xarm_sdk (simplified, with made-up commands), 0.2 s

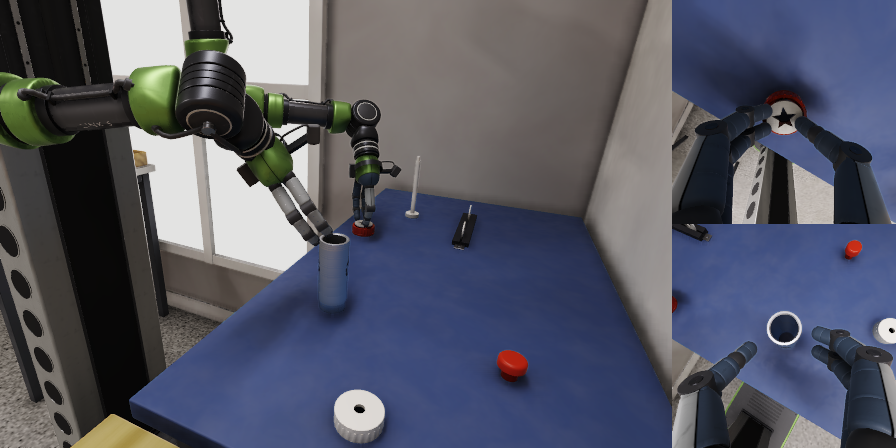R 449 38 153, 47 32 -82, 57 -82 0, 60, tips 0 -39 145, 12 38 147, -12 38 147. L 396 382 40, 1 0 -100, 59 -80 1, 25, tips 0 21 145, 12 -21 146, -12 -21 147. Base. Camera 715 -444 366, -40 84 -37, 90 44 4
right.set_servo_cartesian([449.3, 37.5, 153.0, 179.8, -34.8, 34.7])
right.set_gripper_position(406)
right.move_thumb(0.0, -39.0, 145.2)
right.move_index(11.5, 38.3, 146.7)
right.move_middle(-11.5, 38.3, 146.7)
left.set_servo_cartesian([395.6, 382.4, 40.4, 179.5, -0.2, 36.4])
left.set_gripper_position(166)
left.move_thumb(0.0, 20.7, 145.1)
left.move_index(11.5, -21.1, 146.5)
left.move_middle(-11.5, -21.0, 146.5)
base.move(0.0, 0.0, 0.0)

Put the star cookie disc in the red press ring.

right.set_servo_cartesian([449.6, 37.8, 152.9, 179.8, -34.8, 34.7])
right.set_gripper_position(409)
right.move_thumb(0.0, -39.6, 144.9)
right.move_index(11.5, 38.7, 146.8)
right.move_middle(-11.5, 38.7, 146.8)
left.set_servo_cartesian([395.2, 382.3, 38.3, 179.6, -0.6, 36.4])
left.set_gripper_position(66)
left.move_thumb(0.0, 18.7, 144.5)
left.move_index(11.5, -18.6, 145.5)
left.move_middle(-11.5, -18.5, 145.5)
base.move(0.0, -0.1, 0.0)
